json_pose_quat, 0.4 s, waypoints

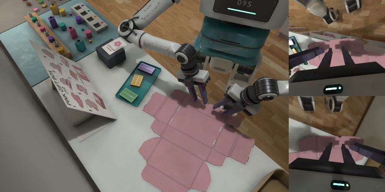R 355 -45 50, 8 39 -92, 19 90 40, 40. L 375 50 50, -8 -39 -92, 19 90 -40, 40. Base. Camera 932 -30 910, -49 -25 -84, -39 92 -5
{"right": {"position": [0.355, -0.045, 0.050], "rotation": [0.019, 0.101, 0.974, 0.202], "gripper": 0.040}, "left": {"position": [0.375, 0.050, 0.050], "rotation": [0.022, -0.102, -0.974, 0.202], "gripper": 0.040}, "base": [0.000, 0.000, 0.000]}

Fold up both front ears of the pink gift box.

{"right": {"position": [0.356, -0.040, 0.034], "rotation": [0.023, 0.100, 0.971, 0.216]}, "left": {"position": [0.375, 0.046, 0.034], "rotation": [0.023, -0.102, -0.971, 0.213]}}
